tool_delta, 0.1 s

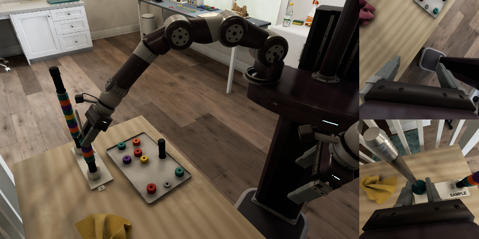R -337 561 632, -56 73 -38, -56 0 83, 34. L 276 436 358, -29 92 28, 47 -12 87, 94. Base. Camera 763, 0 60 80, 100 0 0

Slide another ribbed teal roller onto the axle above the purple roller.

R497499501500500500515 L500500500500500500500 B500500500
